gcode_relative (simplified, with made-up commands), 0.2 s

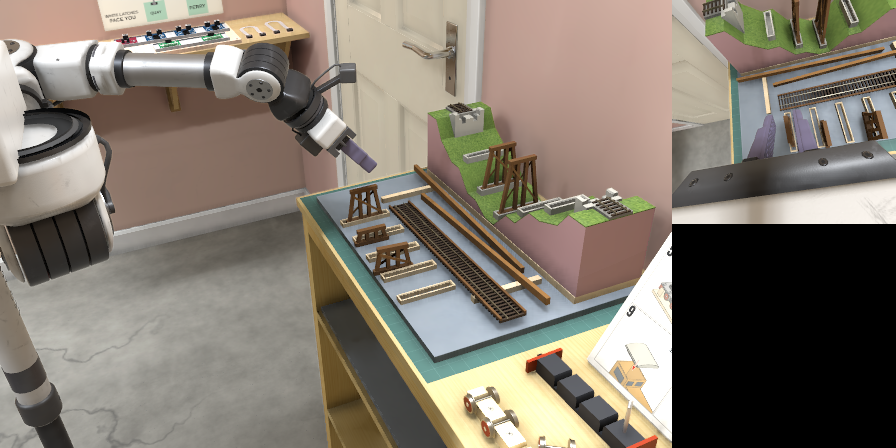R 680 228 126, 65 1 -76, 2 -100 0, 26. Camera 343 -673 589, 26 82 -52, 94 -34 -7

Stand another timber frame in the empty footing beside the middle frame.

G91 G1 X-3.1 Y0.9 Z-12.0
